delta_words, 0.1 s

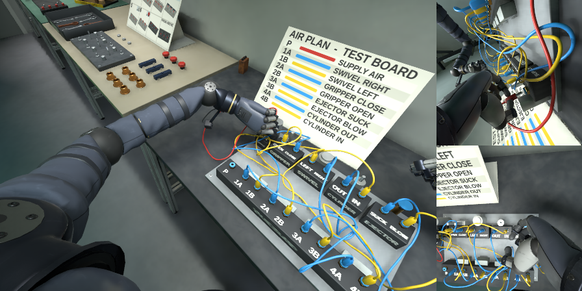R 370 345 236, -76 63 16, 64 71 27, 7, tips 17 32 107, 18 63 107, 7 44 74, -10 40 66, -22 39 60. L 175 443 483, 86 35 36, -38 -3 93, 1, tips 18 -34 106, 19 -56 108, 7 -45 63, -10 -43 55, -22 -42 50. Base. Head 26 49. Camera 529, 0 75 66, 100 0 0

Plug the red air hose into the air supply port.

R right 0t500500500i500500500m500500500r500500500l500500500 L down 5 tipaway 1 tipright 1 close 1t500493496i501507496m500500500r500500501l500500500 B500500500
